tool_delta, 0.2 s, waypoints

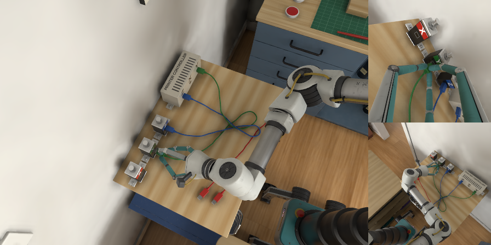R -135 892 261, -73 57 39, 12 -45 89, 8, tips 0 -13 198, 3 2 196, -13 7 199. Camera 931, -6 92 38, 100 7 0

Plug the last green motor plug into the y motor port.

R504502504500500500492t499517494i496498499m519478488
